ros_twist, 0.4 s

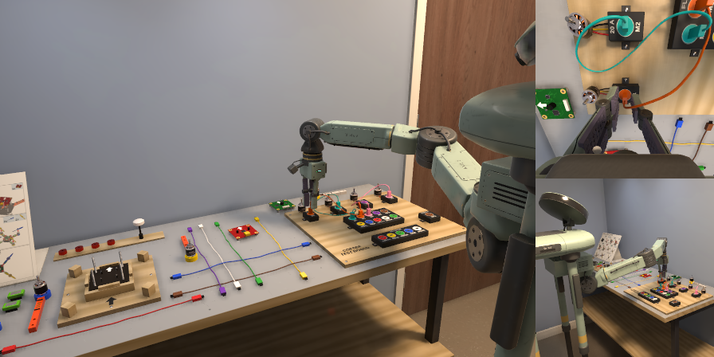R 836 75 71, 0 2 -100, -100 1 0, 19. Base. Camera -172 634 539, 88 -35 -31, -38 -92 -5

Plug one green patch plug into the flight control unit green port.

twist: {linear: {x: -0.059, y: 0.075, z: 0.143}, angular: {x: 0.01, y: 0.00, z: 0.41}}
gripper: {position: 0.019}
cmd_vel: {linear: {x: 0.000, y: 0.000}, angular: {z: 0.000}}
